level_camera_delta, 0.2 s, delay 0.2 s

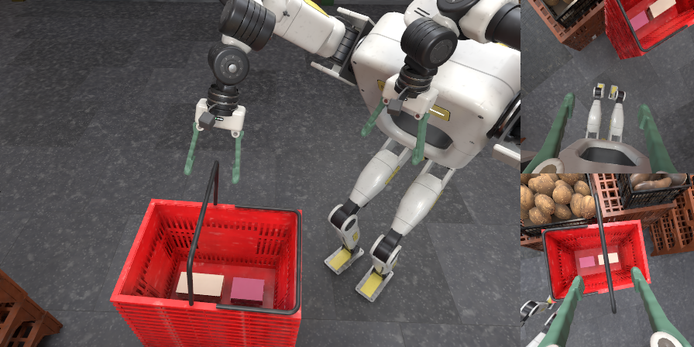R -110 556 545, -19 94 -28, -98 -17 9, 94. L 314 532 615, 0 100 0, -68 0 73, 124. Camera 1669, 0 72 70, 100 0 0

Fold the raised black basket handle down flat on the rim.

R492541488499500499443 L500500500
